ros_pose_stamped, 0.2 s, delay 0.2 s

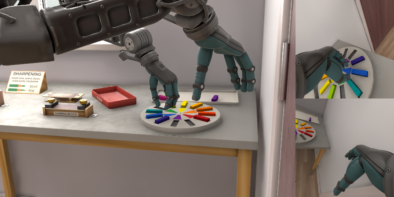R 300 -354 217, 0 0 -100, 96 29 0, 96, tips 15 -12 123, 21 106 124, 4 106 125, -13 107 122. L 312 70 57, -1 1 -100, -61 79 1, 23, tips 15 -28 124, 24 -66 126, 7 -66 126, -10 -41 66. Base. Camera -27 -1016 428, 25 92 -30, 96 -27 -4
right_pose: {position: {x: 0.3004, y: -0.3536, z: 0.2170}, orientation: {x: 0.597, y: 0.802, z: -0.002, w: 0.000}}
right_gripper: {position: 0.0960}
right_thumb: {thumb_x: 0.0149, thumb_y: -0.0120, thumb_z: 0.1231}
right_index: {index_x: 0.0211, index_y: 0.1056, index_z: 0.1242}
right_middle: {middle_x: 0.0039, middle_y: 0.1063, middle_z: 0.1253}
right_ring: {ring_x: -0.0125, ring_y: 0.1067, ring_z: 0.1216}
left_pose: {position: {x: 0.3124, y: 0.0699, z: 0.0573}, orientation: {x: 0.321, y: -0.947, z: -0.004, w: 0.002}}
left_gripper: {position: 0.0232}
left_thumb: {thumb_x: 0.0151, thumb_y: -0.0278, thumb_z: 0.1244}
left_index: {index_x: 0.0237, index_y: -0.0656, index_z: 0.1256}
left_middle: {middle_x: 0.0067, middle_y: -0.0663, middle_z: 0.1256}
left_ring: {ring_x: -0.0097, ring_y: -0.0405, ring_z: 0.0655}
base: {forward: 0.0000, left: 0.0000, turn_left: 0.000}

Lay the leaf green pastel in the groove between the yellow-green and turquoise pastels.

right_pose: {position: {x: 0.3005, y: -0.3535, z: 0.2168}, orientation: {x: 0.597, y: 0.802, z: -0.003, w: 0.000}}
left_pose: {position: {x: 0.3528, y: 0.1742, z: 0.0576}, orientation: {x: 0.417, y: -0.909, z: -0.003, w: -0.002}}
left_gripper: {position: 0.0234}
left_thumb: {thumb_x: 0.0148, thumb_y: -0.0272, thumb_z: 0.1248}
left_index: {index_x: 0.0237, index_y: -0.0655, index_z: 0.1256}
left_middle: {middle_x: 0.0067, middle_y: -0.0664, middle_z: 0.1256}
left_ring: {ring_x: -0.0097, ring_y: -0.0407, ring_z: 0.0658}
base: {forward: 0.0000, left: -0.0001, turn_left: 0.000}
